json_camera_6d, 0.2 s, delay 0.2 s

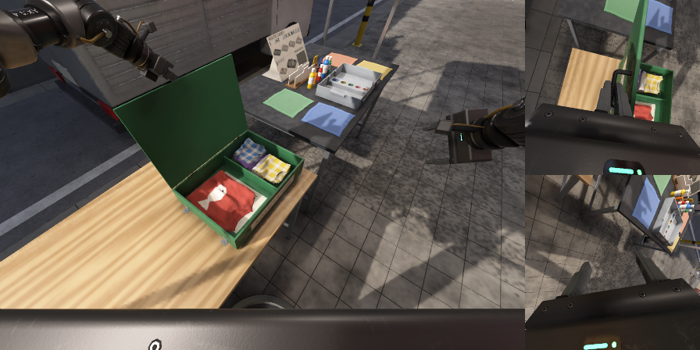R 451 -81 521, 3 2 100, -7 -100 2, 79. L -285 -319 667, 40 11 91, 79 46 -41, 8. Base. Head 0 52. Camera 1540, 0 -62 -79
{"right": {"position": [0.451, -0.081, 0.521], "rotation": [-0.997, 0.073, 0.030, -0.073, -0.997, 0.018], "gripper": 0.079}, "left": {"position": [-0.285, -0.319, 0.667], "rotation": [0.461, -0.882, -0.094, 0.790, 0.457, -0.409], "gripper": 0.008}, "base": [0.000, 0.000, 0.000], "head": [0.000, 0.908]}

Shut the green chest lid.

{"right": {"position": [0.451, -0.081, 0.521], "rotation": [-0.997, 0.073, 0.030, -0.073, -0.997, 0.018], "gripper": 0.079}, "left": {"position": [-0.252, -0.304, 0.647], "rotation": [0.456, -0.885, -0.093, 0.805, 0.454, -0.382], "gripper": 0.000}, "base": [0.000, 0.000, 0.000], "head": [-0.001, 0.908]}
